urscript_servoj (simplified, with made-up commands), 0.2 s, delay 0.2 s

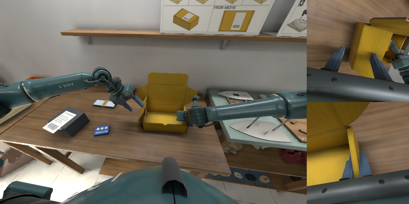R joints 96 31 -121 114 -141 62 -79, 501 -106 26, 62 4 -78, 6 -100 -1, 9. L joints 83 57 -87 109 -81 60 -126, 465 152 108, 15 -49 -86, 6 -86 51, 59. Torso joints 288. Base. Head 8 42. Camera 110 12 473, 74 10 -67, 14 -99 0
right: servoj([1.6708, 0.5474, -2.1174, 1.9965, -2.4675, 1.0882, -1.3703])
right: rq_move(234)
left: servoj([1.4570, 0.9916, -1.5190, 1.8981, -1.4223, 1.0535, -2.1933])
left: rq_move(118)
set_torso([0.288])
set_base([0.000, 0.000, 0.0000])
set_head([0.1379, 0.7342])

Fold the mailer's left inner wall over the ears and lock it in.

right: servoj([1.6415, 0.5442, -2.1305, 1.9846, -2.5170, 1.0772, -1.3478])
right: rq_move(255)
left: servoj([1.4113, 0.9200, -1.5303, 1.8794, -1.4494, 0.9532, -2.1564])
left: rq_move(107)
set_torso([0.287])
set_base([0.000, 0.000, 0.0002])
